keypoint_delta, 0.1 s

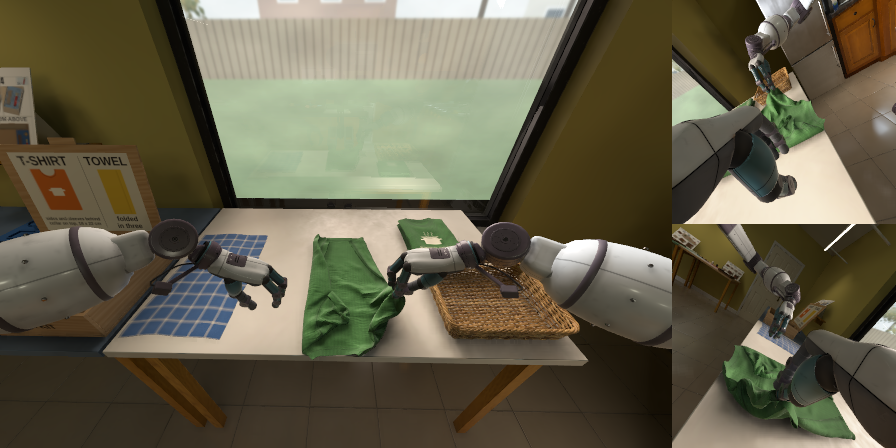R 162 469 375, -39 92 6, -91 -39 15, 0, tips 21 52 154, 32 62 155, 5 63 154. L -188 495 359, 14 99 1, -98 14 -13, 40, tips 21 -28 153, 30 -88 155, 6 -88 155. Base. Head 0 35. Camera 582, 0 57 82, 100 0 0

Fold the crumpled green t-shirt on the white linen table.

R468490502520505495518509496t503528488i497481492m501491496 L500500500504500501495501500t500500500i500500500m500500500 B500500500
